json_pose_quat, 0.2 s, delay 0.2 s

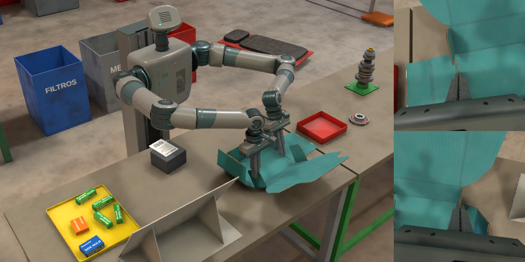R 732 -105 77, 13 0 -99, -8 -100 -1, 3. L 677 158 18, 36 -4 -93, -11 -99 0, 3. Base. Camera 1546 -1243 1266, -58 57 -57, 70 71 -1
{"right": {"position": [0.732, -0.105, 0.077], "rotation": [0.004, -0.997, 0.043, -0.063], "gripper": 0.003}, "left": {"position": [0.677, 0.158, 0.018], "rotation": [0.009, 0.982, -0.054, 0.183], "gripper": 0.003}, "base": [0.000, 0.000, 0.000]}

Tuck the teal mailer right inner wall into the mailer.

{"right": {"position": [0.699, -0.101, 0.068], "rotation": [-0.002, -0.996, 0.044, -0.079], "gripper": 0.004}, "left": {"position": [0.677, 0.159, 0.009], "rotation": [0.003, 0.982, -0.051, 0.183], "gripper": 0.000}}
